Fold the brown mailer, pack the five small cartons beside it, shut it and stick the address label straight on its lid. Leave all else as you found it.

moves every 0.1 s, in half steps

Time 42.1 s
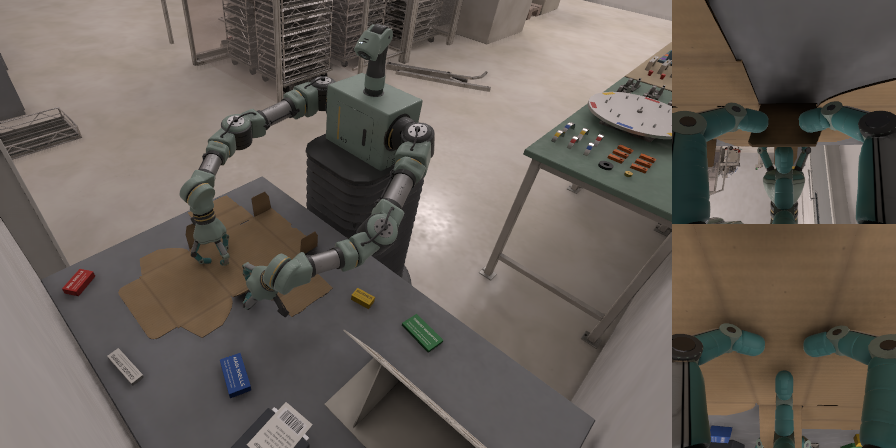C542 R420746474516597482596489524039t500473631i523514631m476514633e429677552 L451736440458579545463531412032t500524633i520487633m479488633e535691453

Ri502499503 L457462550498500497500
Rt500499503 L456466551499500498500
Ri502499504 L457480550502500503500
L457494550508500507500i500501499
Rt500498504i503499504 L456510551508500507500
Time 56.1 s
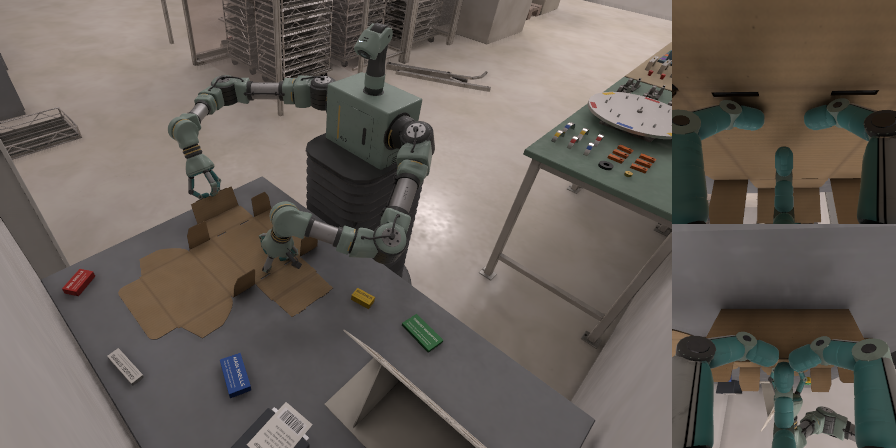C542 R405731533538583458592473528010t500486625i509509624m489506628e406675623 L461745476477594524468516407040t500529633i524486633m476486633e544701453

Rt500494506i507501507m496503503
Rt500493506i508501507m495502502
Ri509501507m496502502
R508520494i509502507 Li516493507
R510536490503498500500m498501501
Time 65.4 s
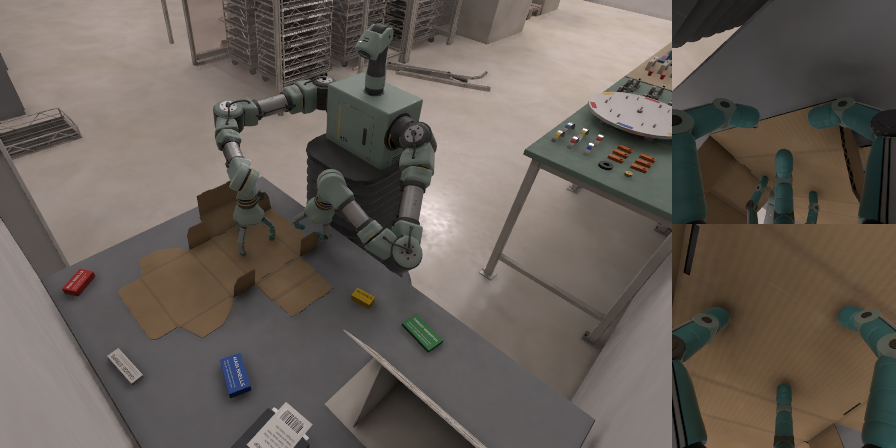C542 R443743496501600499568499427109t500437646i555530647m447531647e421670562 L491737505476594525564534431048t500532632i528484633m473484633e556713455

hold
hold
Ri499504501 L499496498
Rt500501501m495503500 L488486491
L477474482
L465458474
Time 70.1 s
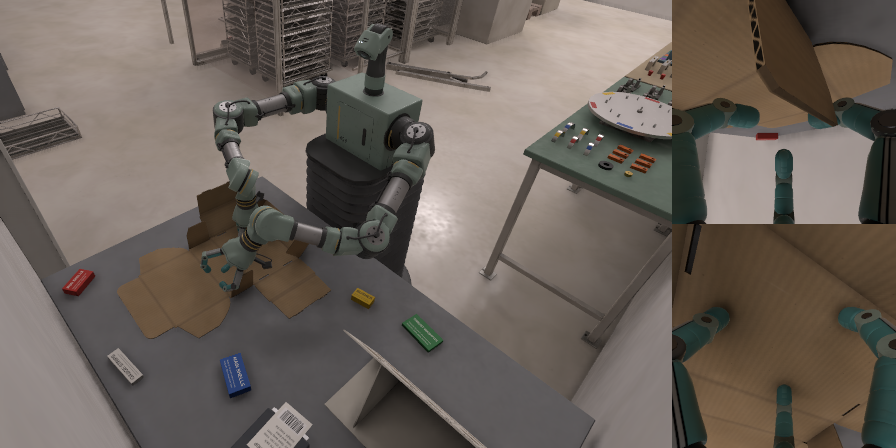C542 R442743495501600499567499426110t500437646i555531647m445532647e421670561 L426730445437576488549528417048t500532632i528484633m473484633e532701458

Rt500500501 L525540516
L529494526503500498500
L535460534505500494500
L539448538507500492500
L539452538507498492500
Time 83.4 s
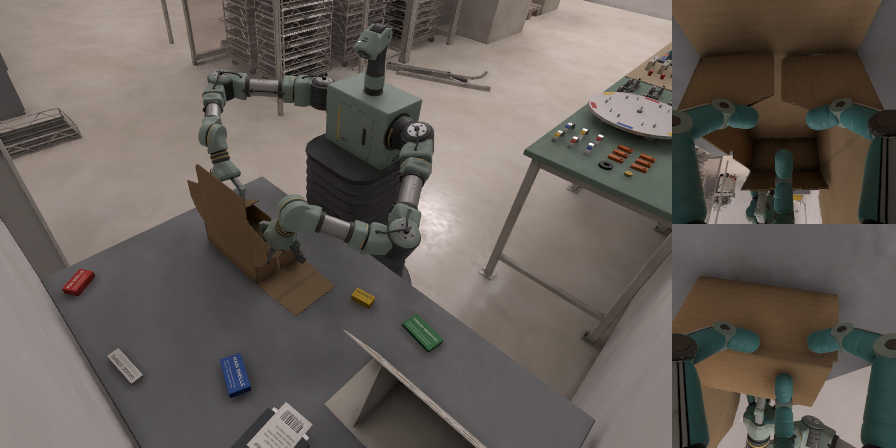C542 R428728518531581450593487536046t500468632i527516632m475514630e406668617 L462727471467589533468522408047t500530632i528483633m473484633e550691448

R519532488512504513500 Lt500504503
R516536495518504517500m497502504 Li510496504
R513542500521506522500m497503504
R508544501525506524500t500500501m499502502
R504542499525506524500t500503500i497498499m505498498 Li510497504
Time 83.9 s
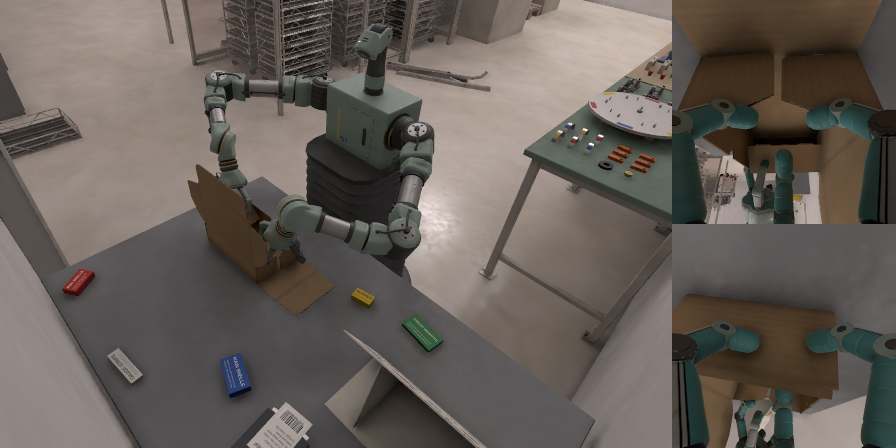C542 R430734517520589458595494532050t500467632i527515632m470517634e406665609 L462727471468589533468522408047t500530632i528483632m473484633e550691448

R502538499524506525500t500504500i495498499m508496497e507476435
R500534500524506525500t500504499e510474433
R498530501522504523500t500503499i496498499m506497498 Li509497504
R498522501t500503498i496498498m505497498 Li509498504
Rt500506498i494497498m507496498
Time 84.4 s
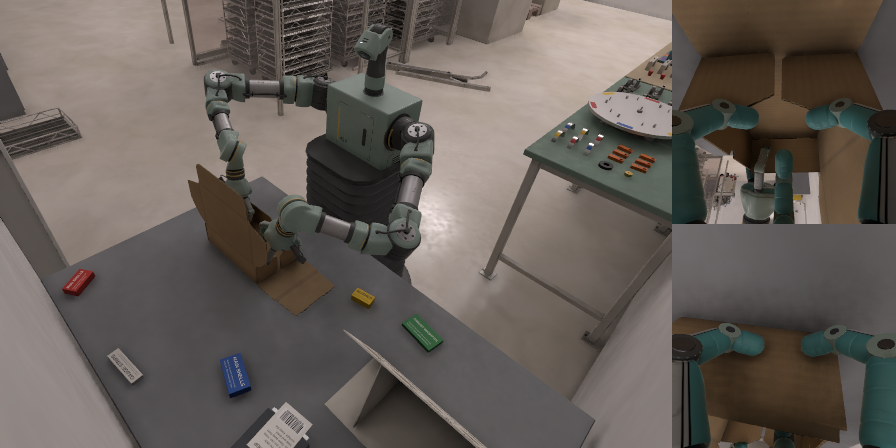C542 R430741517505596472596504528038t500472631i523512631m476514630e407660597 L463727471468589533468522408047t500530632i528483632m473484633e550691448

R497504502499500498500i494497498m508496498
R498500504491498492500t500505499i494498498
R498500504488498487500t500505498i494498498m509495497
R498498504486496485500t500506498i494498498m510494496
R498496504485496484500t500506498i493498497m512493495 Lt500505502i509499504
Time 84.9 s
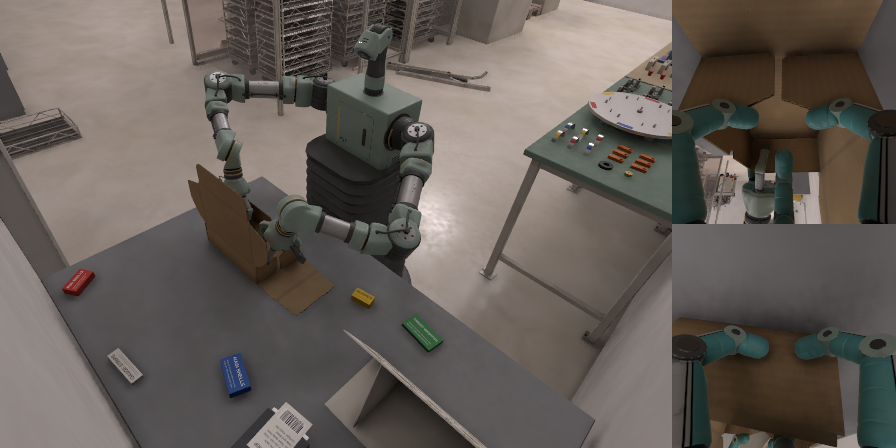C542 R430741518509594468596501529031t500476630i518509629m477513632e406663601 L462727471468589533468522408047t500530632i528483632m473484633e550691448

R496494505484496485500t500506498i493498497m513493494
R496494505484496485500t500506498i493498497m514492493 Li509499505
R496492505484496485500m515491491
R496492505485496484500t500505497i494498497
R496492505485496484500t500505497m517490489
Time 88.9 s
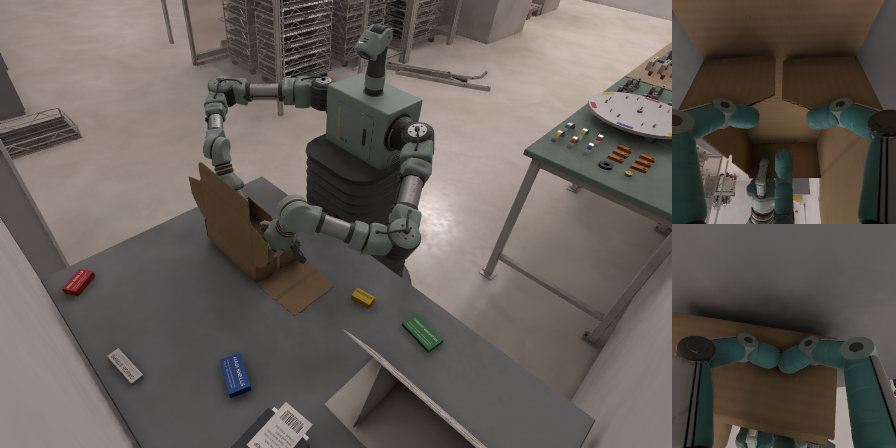C542 R429739518531580449592487536012t500487624i505501621m480513635e406673616 L463727471468589533468523408047t500530632i528484633m473484633e550691448

R498492504495498494500
R498488504490496490500
hold
hold
hold
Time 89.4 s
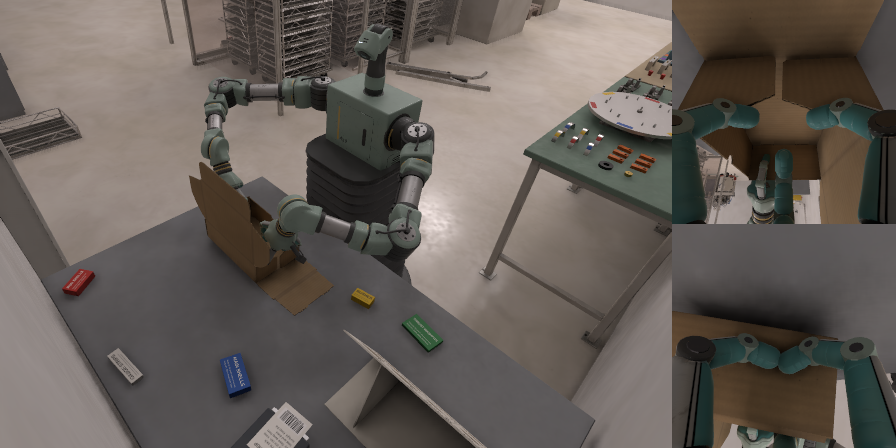C542 R429738518535577447591485537012t500487624i505501621m480513635e406675618 L463727471468589533468523408047t500530632i528484633m473484633e550691448

Li506502503
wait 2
R497502502
R497512502
R498518504
R500520503500500500500t500505500i495499499m524485478 Li506503503
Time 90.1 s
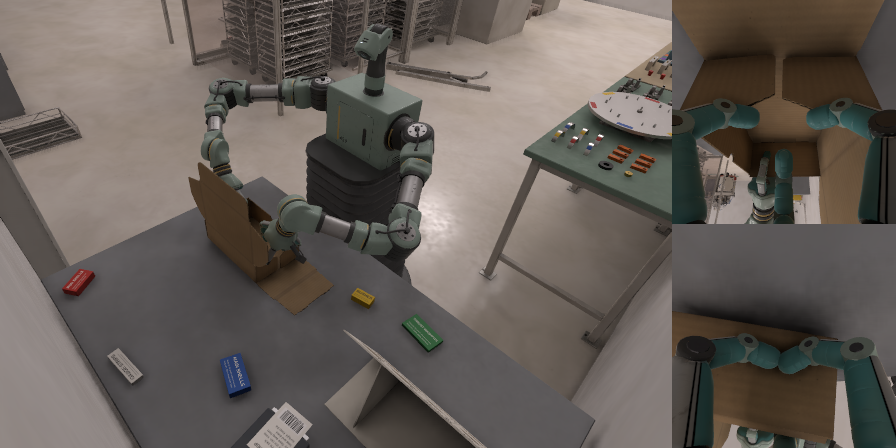C542 R429740518535577447591485537011t500487624i505501621m480512635e406676618 L463727471468589533468523408047t500531632i528484633m473484633e550691448

R501514502508502507500t500501502i500502502m519488481
R503506500516504515500t500494506i509507508m508495492
R504498499522506523500t500489507i516511511m499500497e497450452 Lt500502502
R506494498525506526500t500488508i517512511m498500497
R505494496526506528500t500488507i515512508m500500497
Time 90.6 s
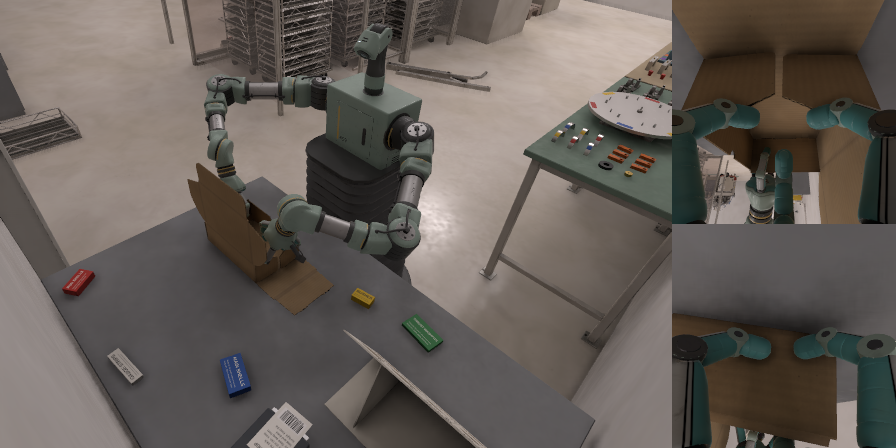C542 R429742519523587455594492533032t500477631i520510632m477513634e405671612 L462727471468589533468523408047t500531633i528484633m473484633e550691448

R506496498528506527500t500492504i510509504 Li506503502
R503500498529508528500t500495503i504503502m502499498
R503506498529508528500t500494501i496497498m504498497
R502510499530508530500t500507496i483489490m514492492
R502510499529508528500t500511493i481488487m517491490
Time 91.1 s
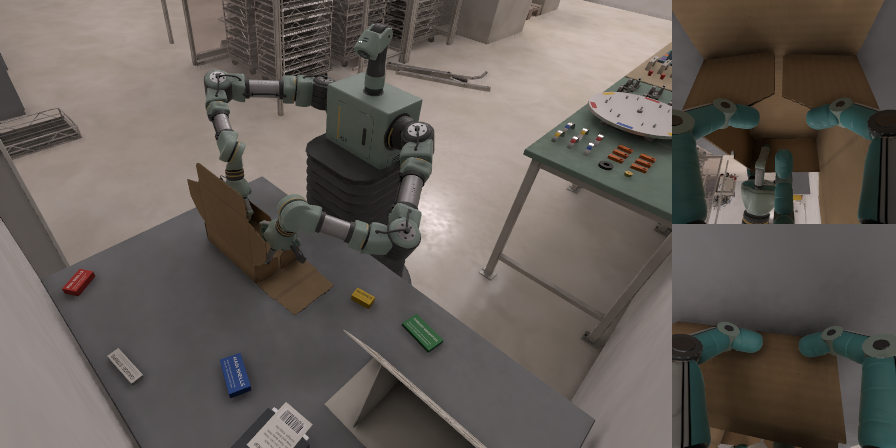C542 R429743519505596471596503528035t500470634i521511632m480511630e407661599 L463727471468589533468523408047t500531633i528484633m473484633e550691448

R500506500t500516491i480489485m520489487
R497502500509502508500t500512493i481493487m519490486
R497500502499498498500t500514493i480494489m523488485
R497500502495498496500t500514492i482496491m523487484
R498500501495498496500t500513493i483497493m524485483
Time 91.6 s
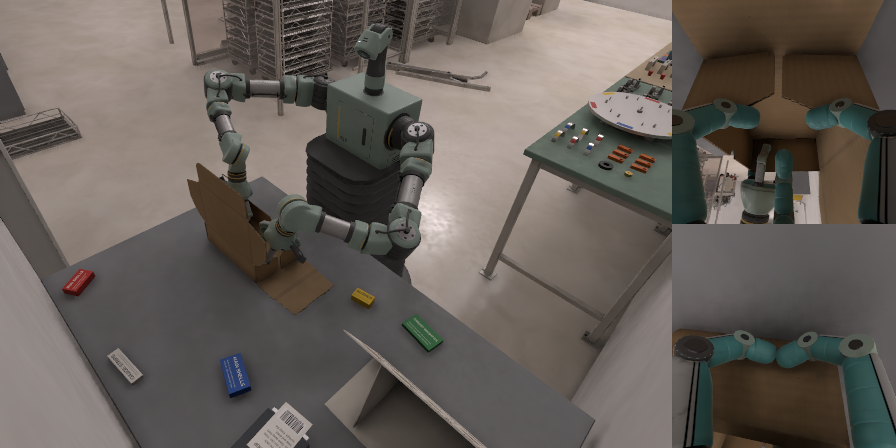C542 R428743519498597477596508526010t500484628i507498624m486508629e408659594 L462727471468589533468523408046t500530633i528484632m473484633e550691448

R500500500i485498492m523486483
Rt500511493m523486482
hold
Rt500510493i487499491m522487482
Rt500509494i488499492m521488483 Lt500503502
Rt500508494i488500493m520488484
Rt500507495i489500494m520489485
Rm519489486
Ri490501494
Ri490501495 Li507502503
Rt500506495
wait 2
L501504502
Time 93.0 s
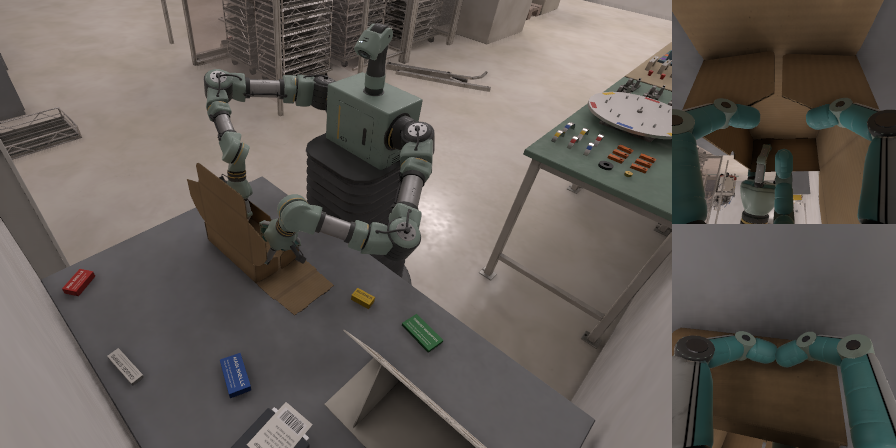C542 R428743520499597477596508526010t500485629i507497625m486508630e408659595 L463727471468589533468523408046t500530633i528484632m473484633e550691448

L501486502
L501470502
L495458504t500497500i498501501m504502500
L474460522504500505500t500495499i493499498
L449476546505500506500m504503500
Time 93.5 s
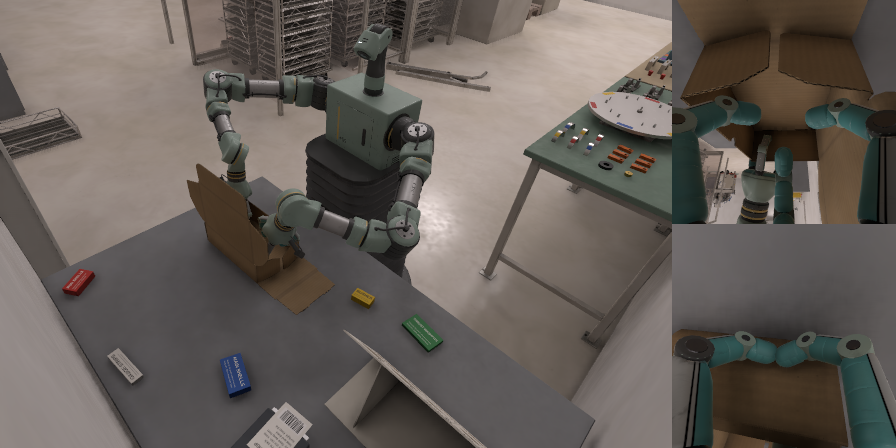C542 R428743519499597477596508526009t500484628i507497625m487507630e408659595 L461722472467588534468524408043t500529634i528486634m476486633e549689447

L428492561508500507500t500498499i496500498m504503500
L417498567508498507500t500492499i495502499m504503500
L416500568509498508500i495502500m504502500
L417498569507498510500t500495500i495502500m504502500
L419500568507498510500t500498500i496502500m504502500
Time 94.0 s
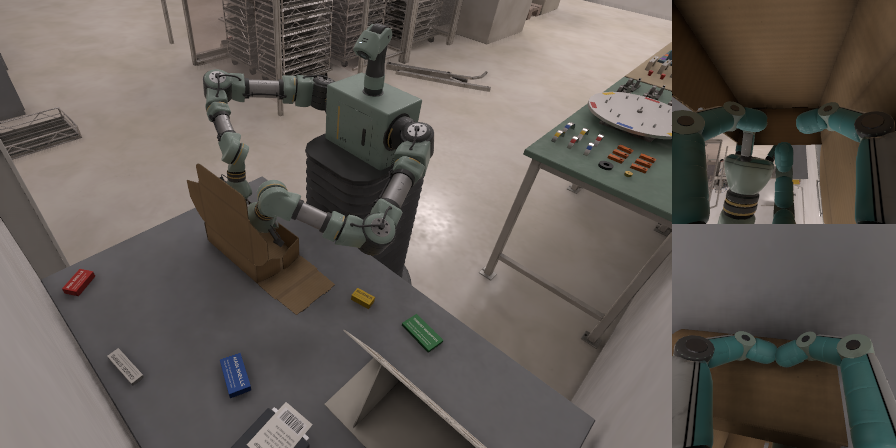C542 R428743519499597477596508526009t500484628i507497625m487507630e408659595 L446722484463585538468527409030t500521633i522487633m481489633e535692453

L417498567506498508500t500498500i496503500m504502500
L417500567508498507500t500497500i496503500m504502500
Rm517490487 L417498567508498507500t500497500i496503500m504502500
L419500568507498510500t500496500i495502500m504503500
L419500568507498510500t500496500i495502500m504503500
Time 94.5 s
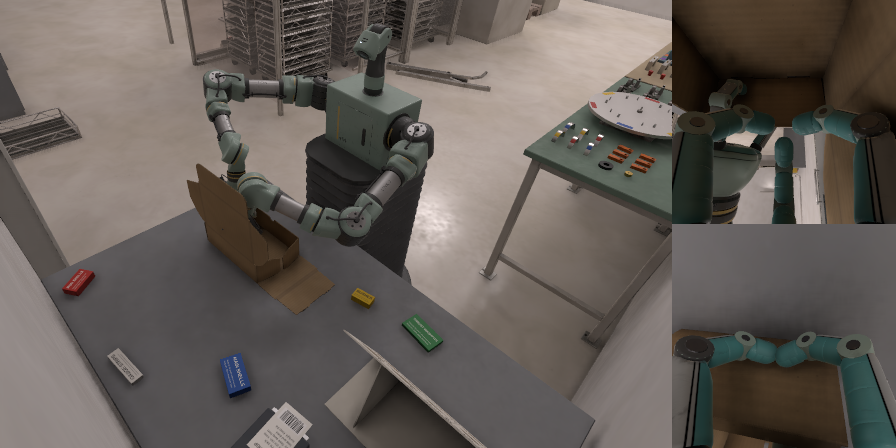C542 R428743519499597477596508526009t500485628i507497625m487507630e408659595 L427722499458580543467530411016t500517633i515491633m487493633e520694462

L420500567507498510500t500496500i495502500m504503500
L422498563506498508500t500496500i496503500m504502500e432508563
Rt500506496 L444498545t500496500i496503500
L471498524502500503500t500497498i495503497m505503497
Lt500490493i486508489m514508489
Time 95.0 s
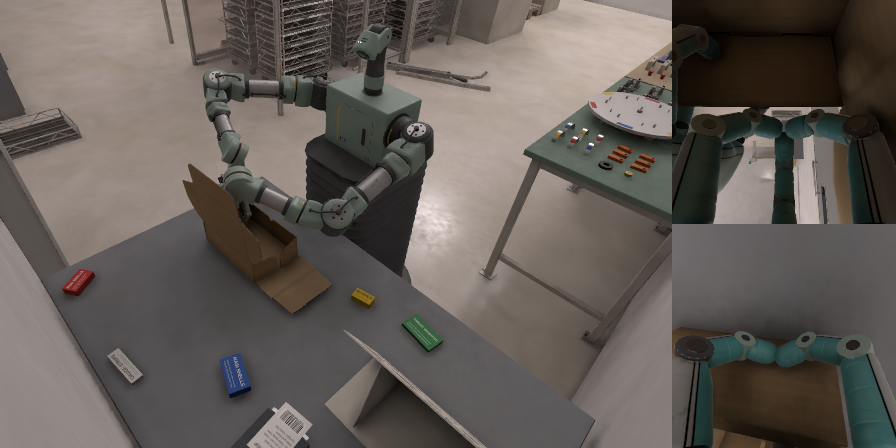C542 R428743519499597476596508526009t500484628i507497625m488507630e408659595 L414722509454577545467532411004t500510632i509495632m492496632e509695472

Lt500486490i481511483m519511483
Lt500491494i487507490m513507489
L503498500t500502503i502498503m497498503
L500504500500502500500t500504503m497497502
L497516500t500504503i503498502
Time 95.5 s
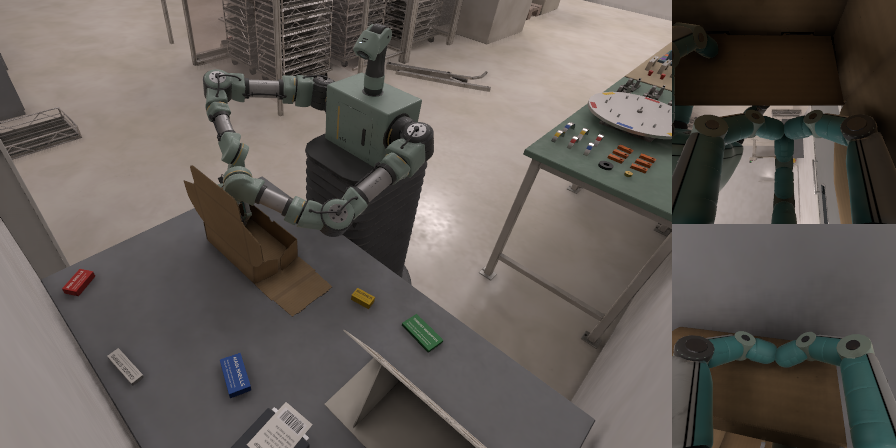C542 R428743519499597477596508526009t500484628i506497624m488507630e408659595 L414722509454577545466532411002t500509633i508496632m492495632e509695473

L497526500
L499530498500502500500
L500530497t500501501i499500500m500501500
L501534494i500501501
L499538496
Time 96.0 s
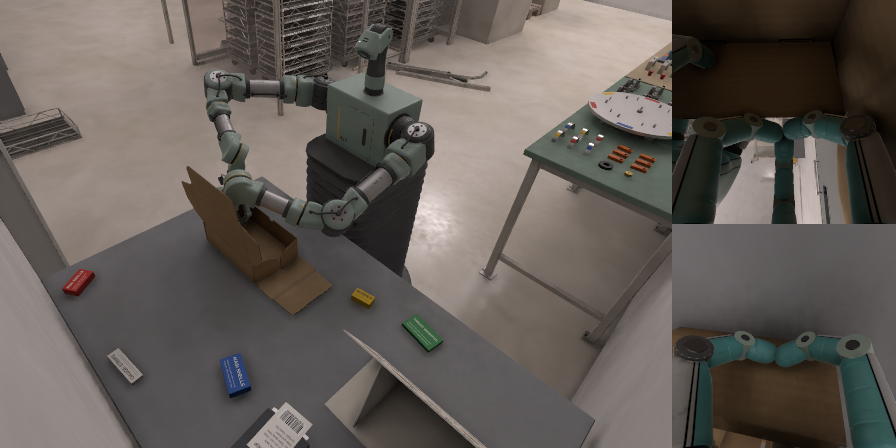C542 R428743519498597477596508526009t500484629i507497625m488506630e408659594 L414725509454577545465531411002t500508632i506493631m491495632e509697473

R504506502 L500540497
R503508500 L499542498t500504502i503503502
R504512499 L500546500t500505503i504503503
R504514499 L500548500t500506504i505505503m501500500
R504516499 L500550500t500507506i507506504
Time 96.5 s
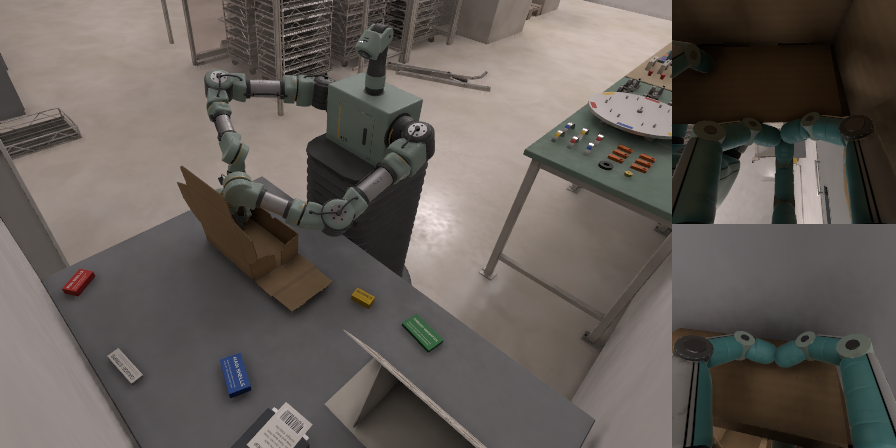C542 R428743519498597476596508526009t500484628i507496624m488506630e408660595 L414726509454576545465531412002t500506629i502489631m491495633e508697474

R504516499t500508496m518490485 L500550500t500508506i508507504
R504516499i489501495m519490485 Lt500509507i509508504
Rt500509495i488500494m520489483 Lt500510508i510509504
Lt500511508i511510504
Lt500512509
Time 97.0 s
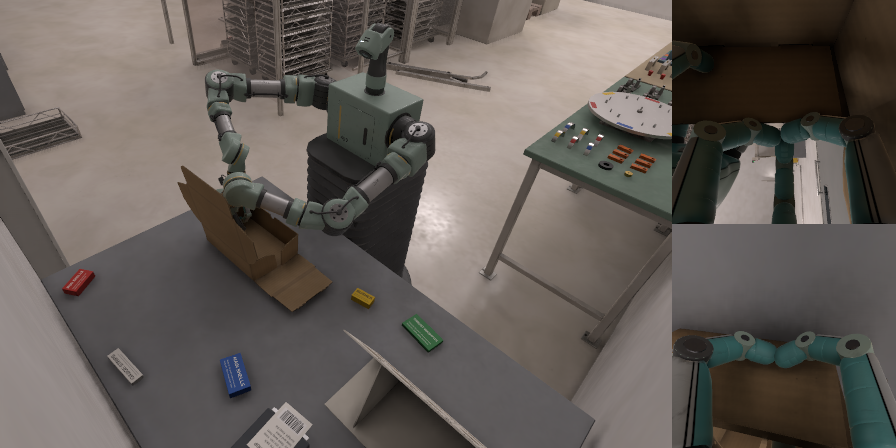C542 R428744519498597476596508526009t500484627i507497623m488507630e408660595 L414726509454576546465531412002t500506629i503490631m490495633e508697474

Lt500513510i512511505
Lt500513510i513512505
Lt500514511i514512505
Lt500515511i514513504
Li514512504
Rt500508497i489499494 Lt500516511i515512503
R504506499t500503500i495503499m513493489 Lt500517511i516513503
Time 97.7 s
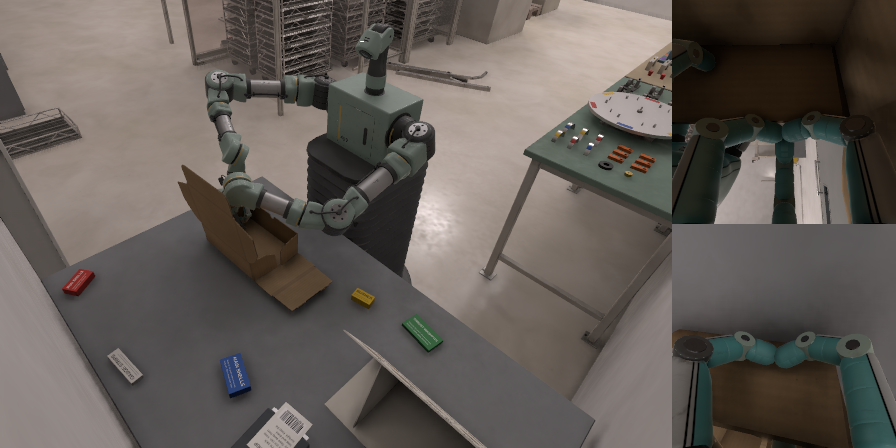C542 R428744519498597476596508526009t500484627i507497623m488507630e408660595 L414726509454576546465532412001t500507630i504493632m491495633e508697474

R502498499t500494503i509510506m499501498 Lt500517512i517513504
Rt500487505i519516509m488508502 Lt500517512i517513504
Rt500486505i521517508m486509502 L500544497t500518512i518513504
Ri514513505m487508503 L500524497
Ri505506501m494503501 L502500496t500519513i519512505
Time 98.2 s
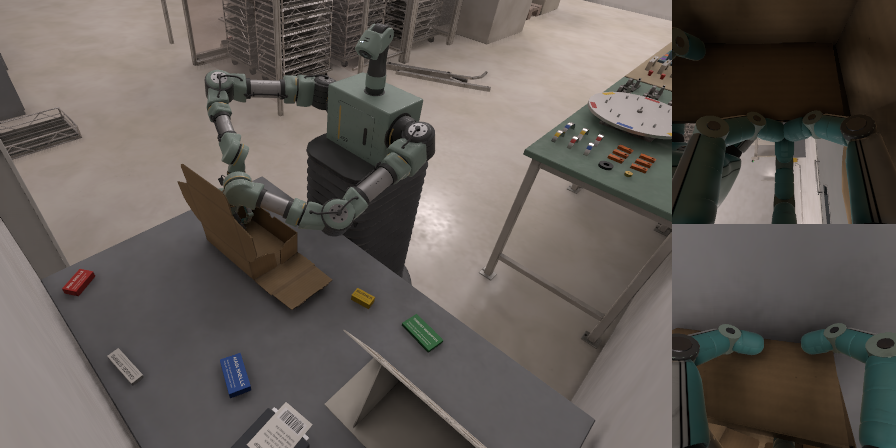C542 R428744519499597477596508527042t500471632i525513632m475514632e408660594 L414726509454576546465532412001t500508631i506497631m491495633e508697474

R499498498m499501500 L499476496
L499458496t500516510i517509504
L502464499t500508504i513506503
Lt500498499i505501501
L507484502t500489493i490492498
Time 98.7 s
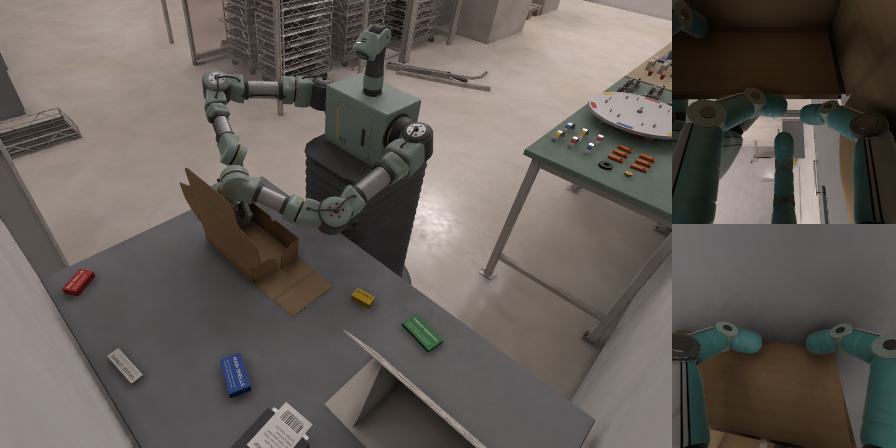C542 R427744519499597477596507527045t500469633i526515632m474515632e408660595 L413721509455577545466532412024t500525643i524508636m492495633e508693473

Lt500486491i486490497
Lt500489492
L503498500i493495498
Li496497499
hold
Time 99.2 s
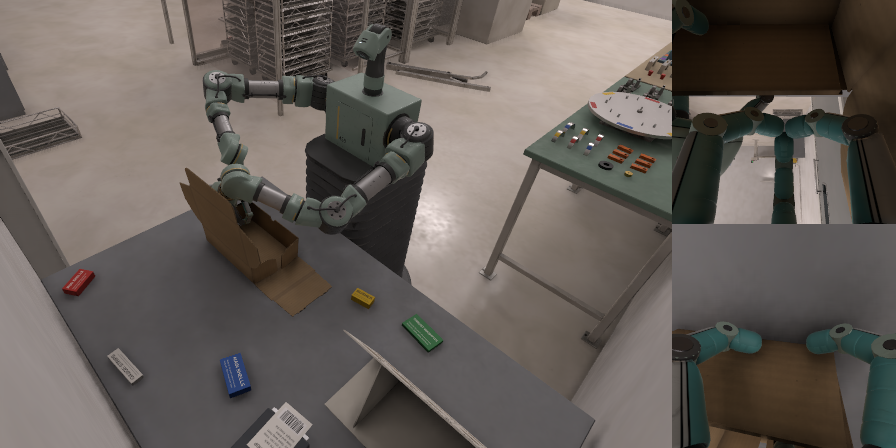C542 R428744519499597477596507527045t500469633i526515632m474515632e408660595 L413720509455577545466532412004t500510633i509496633m492495633e508693473

hold
hold
L507498500
L508498501
hold
hold
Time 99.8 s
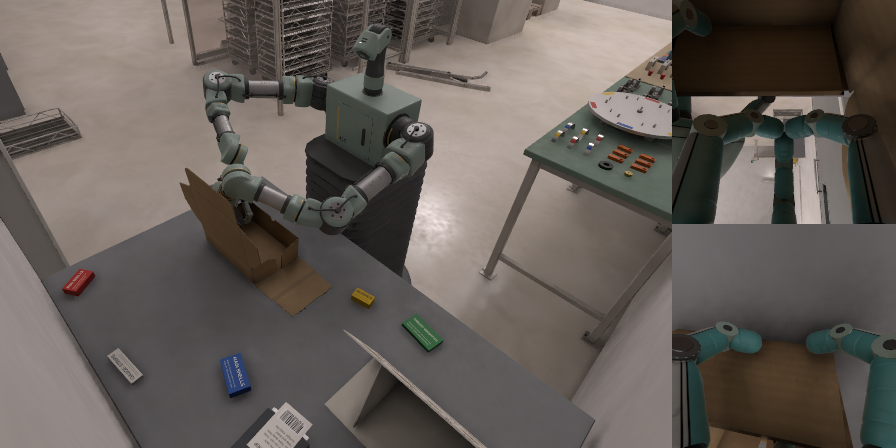C542 R428744519499597477596507527045t500469633i526515632m474515632e408660595 L414720509455577545466532412003t500510632i508495633m492495633e508693472

hold
L530478473t500502500i502499500m498499500
R503494500 L559462446t500510500i509495500m491495500
R500470503e503480500 L593464423495500496500t500512500i511493500m489494500
R499442506e503462510 L610484420491500492500
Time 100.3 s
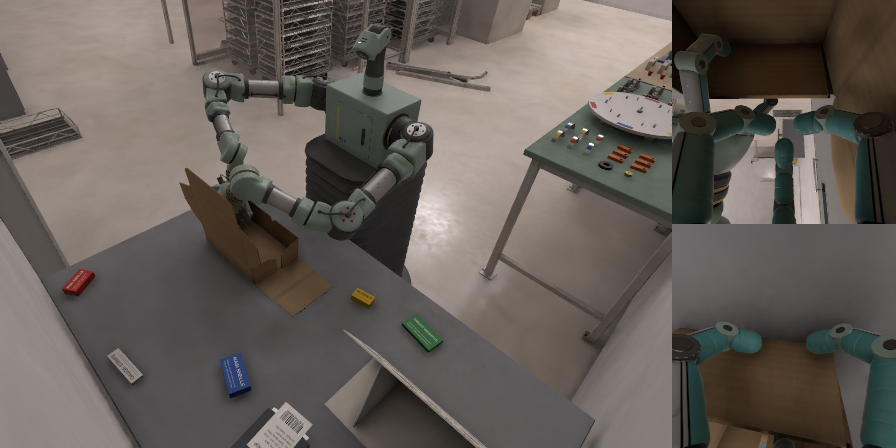C542 R427742519499597477596507527045t500470633i526515632m474515632e408659595 L423716501455578544466531411022t500520633i516491632m484491633e514692466

R494420509 L620504423486500485500e585492437
R494412512 L622512426485500484500i502499500e588492441
R494412512 L622516429485502484500e588492447
R496416505t500502500i498499500m502499500 L621516427485502484500
R510434470504500495500t500501500i497498499m503498499 L622516426485502484500
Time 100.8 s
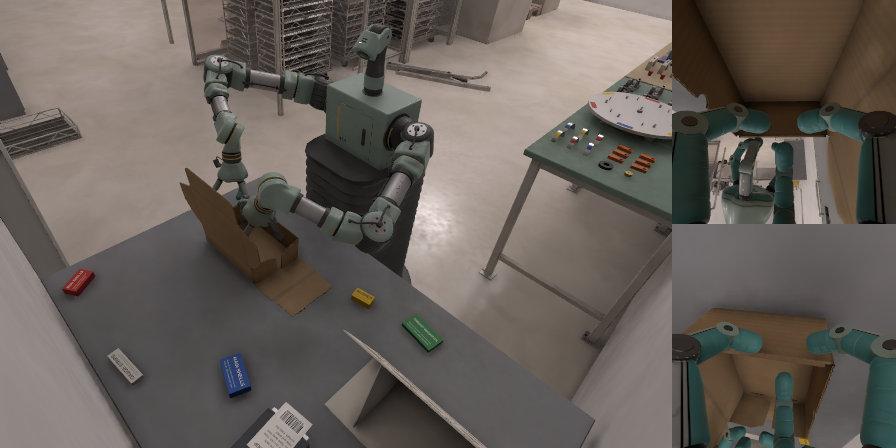C542 R426725521499597476596508527043t500470633i525515632m475515632e409648600 L447719485464586536469525408029t500522632i520489632m481489633e533690453

R527458430506500491500t500507497i489493495m511493495 L621516425485500484500
R542488399508500487500t500503499i497498499m503498499 L621516425484500485500
R550514393508500487500t500500501i502501502m498501502 L619520421485500484500
R549550411506500485500i505503503 L611530417484500482500
R545580434506500485500t500498501 L600540413484500482500
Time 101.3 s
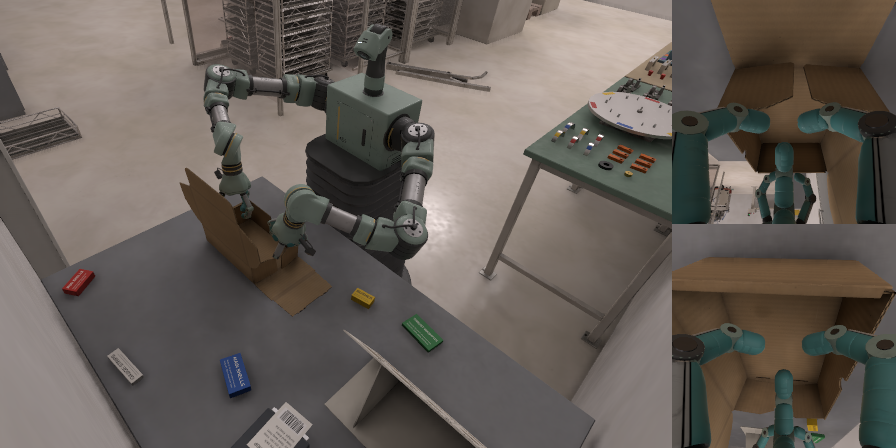C542 R433725504507598481596499527037t500473633i523513632m477513632e413649582 L469723470472592527471519406029t500522632i520489632m481489633e554686446

R540602453506500485500 L588550407482500483500
R535608464506500488500 L580556403484500485500
R525590476504500492500 L576560401484500485500
R513566488 L576562401485500484500
R506546498 L575564399482500483500
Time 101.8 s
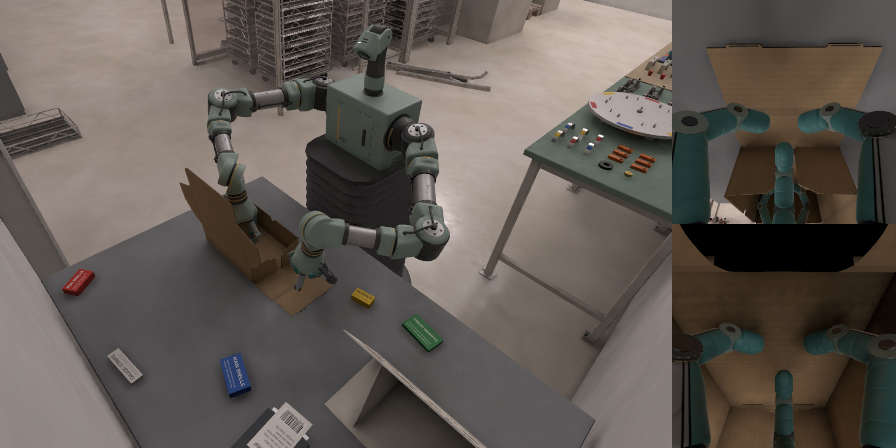C542 R440745496515598486596490527040t500472633i524514632m476514633e416664570 L488736448484597516473511404029t500522632i520489632m481489633e567684444

R501536502 L569562406484500485500
R501524504 L550552433487500490500
L528540464
Rt500499502 L509532488498500497500
Ri501499503 L499526498
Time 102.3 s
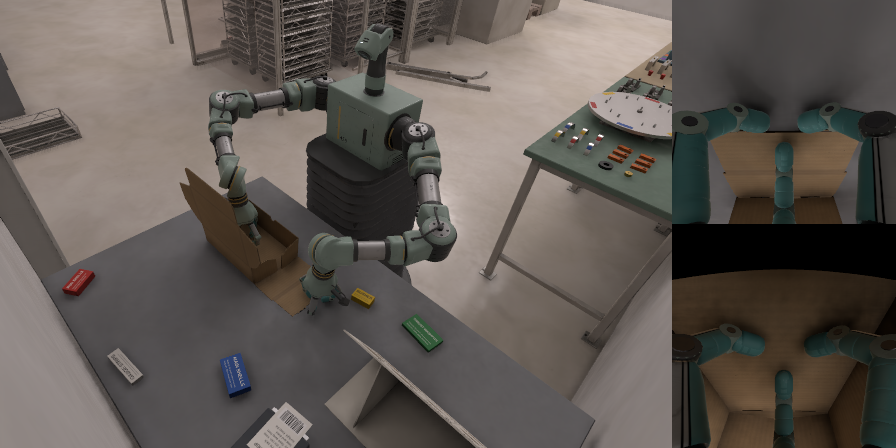C542 R440746496514598485596491527039t500473631i523515630m476514633e416665570 L496746437490599510474507404029t500522632i520489632m481489633e572686444

Rt500499503 L497518502
Ri502499504
Rt500498504
Ri502499504 Lt500501501
Li501500502
Ri503499504
L495506506t500501502m500499500
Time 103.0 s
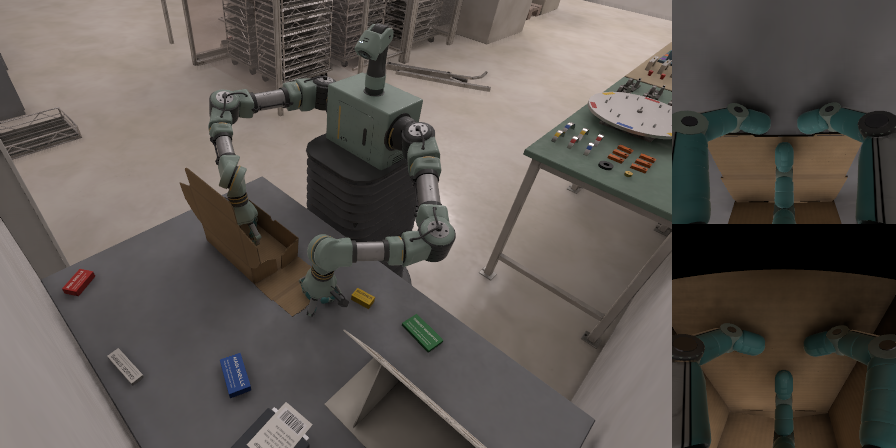C542 R440746496513598485596491527039t500473632i523515631m476514633e416665569 L496747437490599509474507404028t500522632i519489632m481489633e571687444

Rt500498504i503498505 L490506513
L483506520
Rt500497504i504499505 L480504523i501499503
Ri504499504 L483504520t500502502
Li501498503
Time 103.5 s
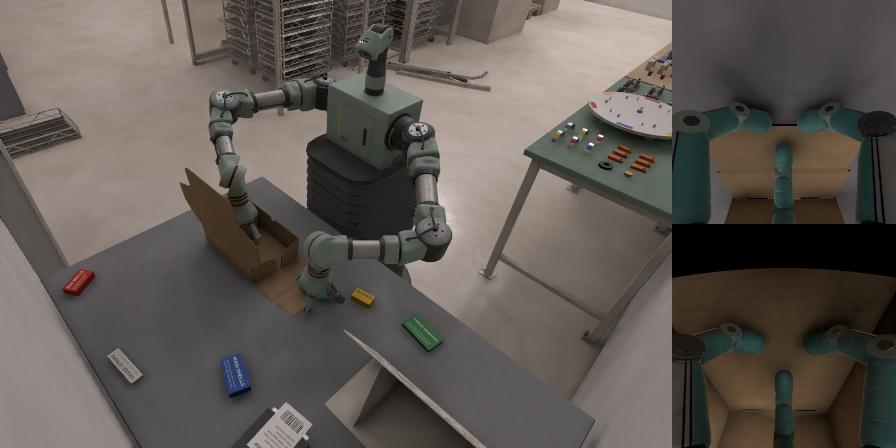C542 R440746496513598485596491526039t500473633i523514632m476514633e416665569 L494747439490599509474506404028t500522633i519490632m481488633e569687444

hold
Rt500497503i505499504 Li501497502
Li502496502
hold
L496504508508500507500
Ri506499504 L498502507518500517500i502496503
L498500507528502527500
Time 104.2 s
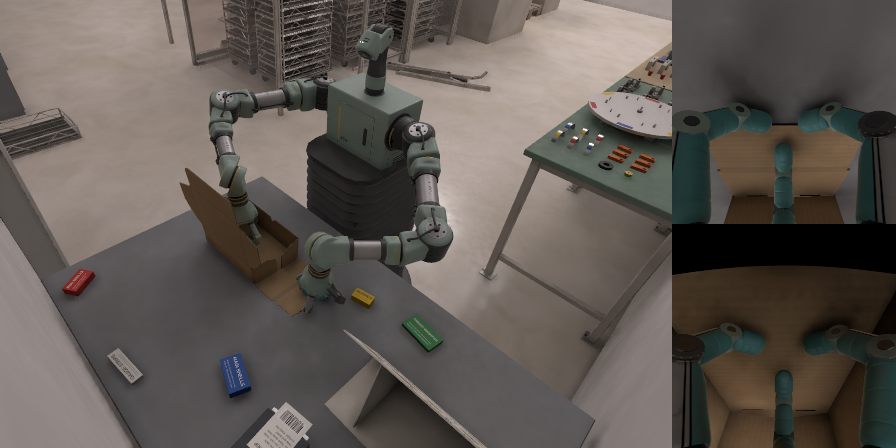C542 R440746496513598485596491526039t500472633i523514632m476514633e416665569 L494747439487598512474508404028t500523633i519490632m481488633e570688444

Ri506500504 L498498504534502532500i502495503
L498496504536502535500
L498494504536500535500i503495502
Rt500497503 L498490504530500530500
Ri507500505 L496486505520500520500
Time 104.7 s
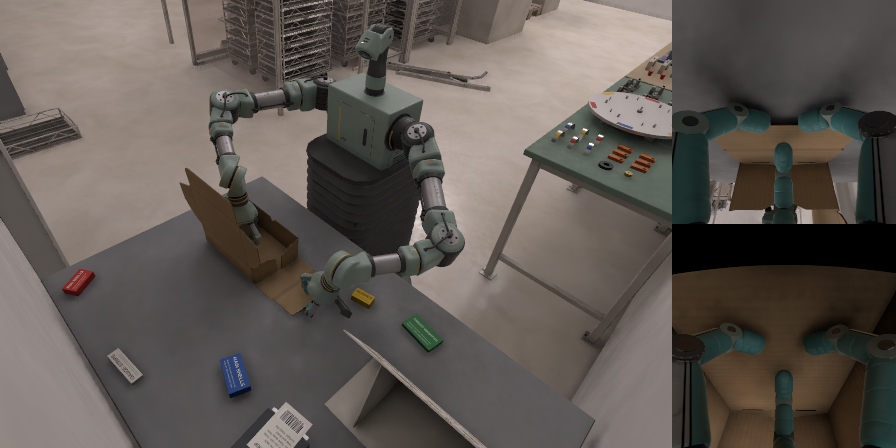C542 R440746496513598485596491526039t500472633i524514632m476514633e416665570 L494745439466588533470524408030t500523633i520489633m481488633e579693446

L495482506t500500501i502496502
L493476508i500497501
Rt500496503 L492470509
L491464512t500499500i499500500
Ri508500505 L486460515i498501499
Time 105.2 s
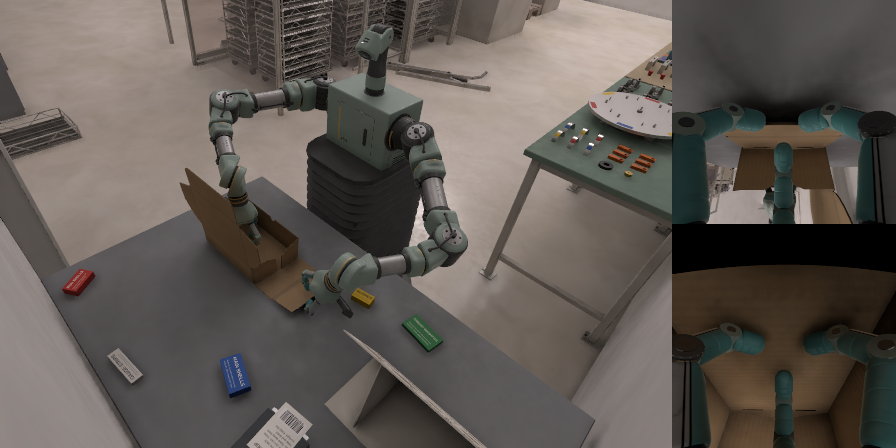C542 R440746496513598485596491526039t500472633i524514632m476514633e416665570 L493741440462585537469526408032t500523633i522485635m481488633e580692446

L483458520i498502499
L476460525t500499500i498502498
L471462532i497502498
L468468534504502502500i497502498
Ri509501505 L468474537505502504500i497502498
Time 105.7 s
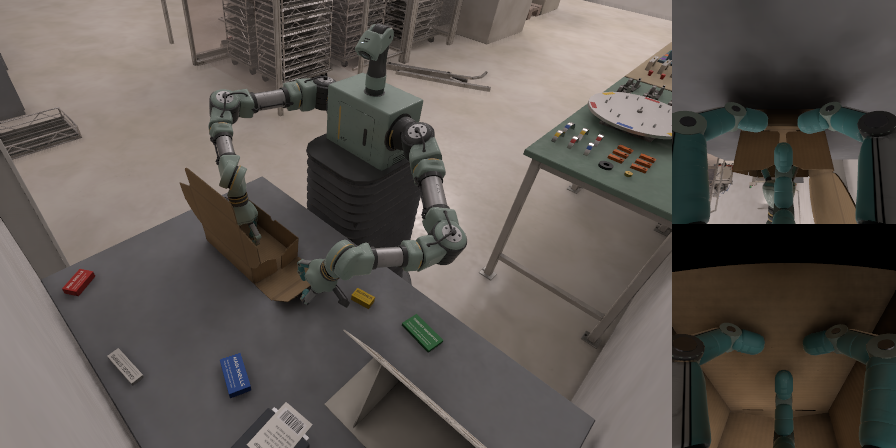C542 R440746496513598485596491526039t500472633i524514632m476514633e416665570 L490734442462585536470526408030t500523632i521487634m481488633e578690445

L468486537506502505500
L467500540t500501502m501501500
L472510536t500500501i496502498m504503498
L480514530t500499501i494503497m506504497
Lt500498502i492504496m507504496
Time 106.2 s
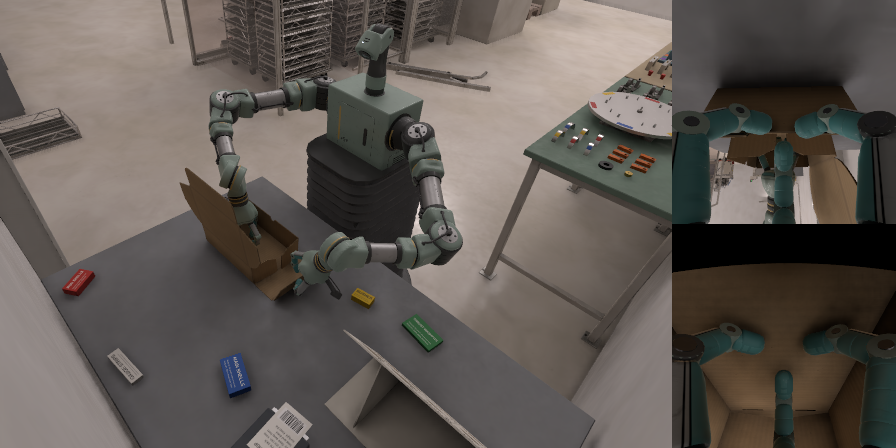C542 R440746496513598485596491526039t500472633i524514632m476514633e416665569 L485732448460583538468527409023t500520630i517490631m484491631e575691445

Ri510502505 Lt500502504i503498502m497498502
Lt500503502
Li506495504m494497503
hold
Ri510502506 Li501499500
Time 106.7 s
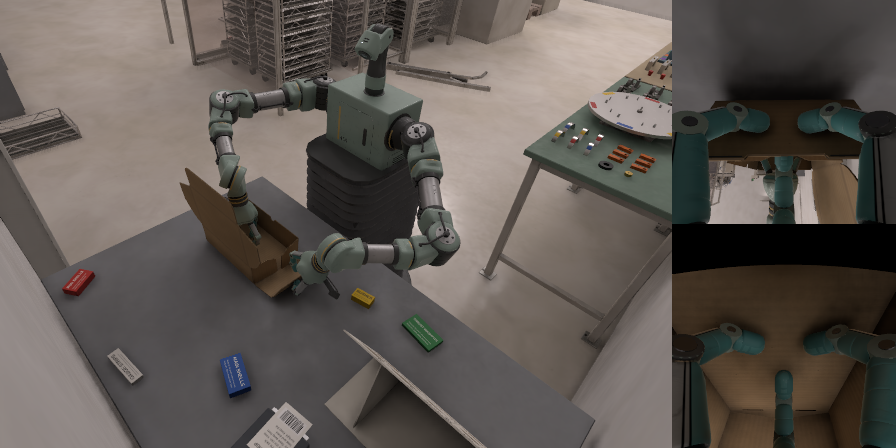C542 R440746496513598485596491526039t500472632i524514632m476514633e416665569 L484733449460583539468528409030t500523632i521488633m481489633e575691445

L496498501i499501499
Ri511502506 L494498502
hold
hold
L497498502
Rt500495503 Lt500500501
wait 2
Ri512502507 L495512504
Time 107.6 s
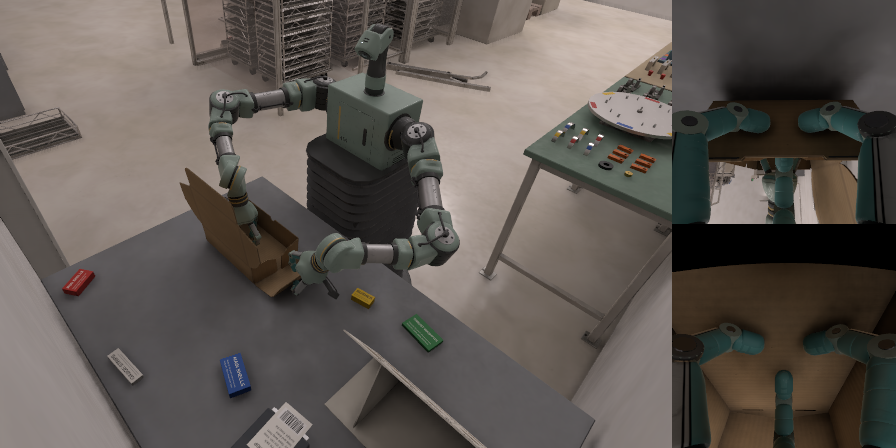C542 R440746496513598485596491526039t500472632i524514632m476514633e416665569 L484733449460583539468527409029t500523633i520489633m480489633e574691445

Rt500496504 L495534506498500497500t500499500
Ri512503507 L488552511495500494500
L483558518493500490500
L480532520491500492500
L482496519
